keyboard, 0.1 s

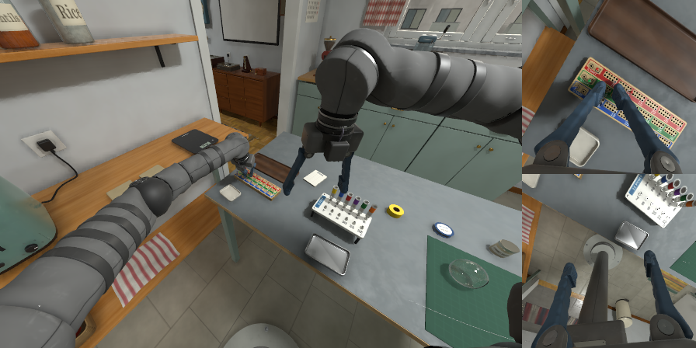R 132 312 291, 0 100 0, 100 0 5, 124. L -64 589 651, 11 91 39, 96 0 -26, 14. Camera 633, 0 68 74, 100 0 0

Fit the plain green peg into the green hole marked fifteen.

-
